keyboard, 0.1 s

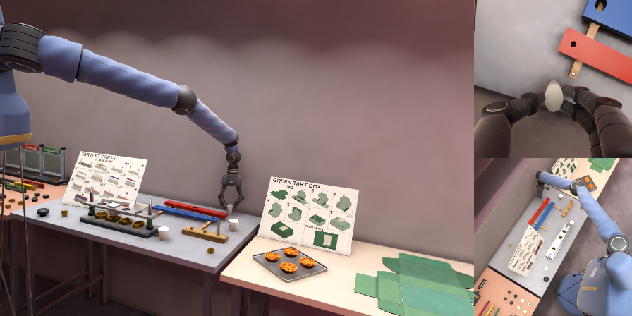R 5 562 1769, 0 100 5, -100 0 10, 24, tips 0 -24 176, 15 23 178, -15 23 178. Base. Camera 1419, 1 17 99, 100 -7 0

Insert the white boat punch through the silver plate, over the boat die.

> r6 x15
